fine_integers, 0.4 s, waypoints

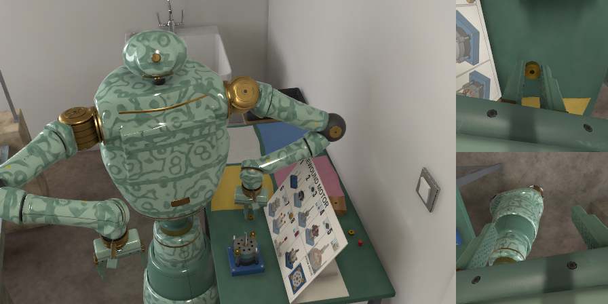R 354 -208 275, 0 1 -100, 1 -100 -1, 98. L 115 247 78, -1 -2 -100, -43 -90 2, 19. Base. Camera 1215 -180 1335, -74 23 -63, 32 95 -2
35394,-20812,27452,-31340,-179,49,9753,11509,24710,7768,30433,-6965,-100,1892,0,0,0

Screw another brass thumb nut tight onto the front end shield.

35411,-20820,27467,-31335,-177,52,9753,16919,19559,12408,29420,-10446,-148,1340,-5,0,2
